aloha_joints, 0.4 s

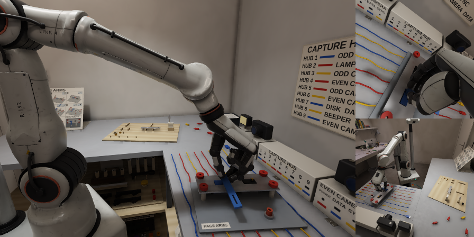R joints 40 -10 124 -18 43 -2, 421 -301 75, -10 7 -99, 69 -72 -12, 5, tips 21 56 174, 33 82 177, 9 83 177, -14 61 79, -31 59 72. Torso joints 333. Base. Camera -17 -500 380, 71 65 -27, 67 -74 0
[0.707, -0.179, 2.158, -0.307, 0.752, -0.032, 0.04, 0.021, 0.056, 0.174, 0.033, 0.082, 0.177, 0.009, 0.083, 0.177, -0.014, 0.061, 0.079, -0.031, 0.059, 0.072, 0.333, 0.000, 0.000, 0.000]

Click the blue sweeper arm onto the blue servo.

[0.793, -0.238, 2.253, -0.002, 0.605, -0.236, 0.12, 0.021, 0.048, 0.174, 0.032, 0.085, 0.177, 0.009, 0.086, 0.177, -0.014, 0.061, 0.079, -0.031, 0.059, 0.072, 0.333, 0.000, 0.000, 0.000]
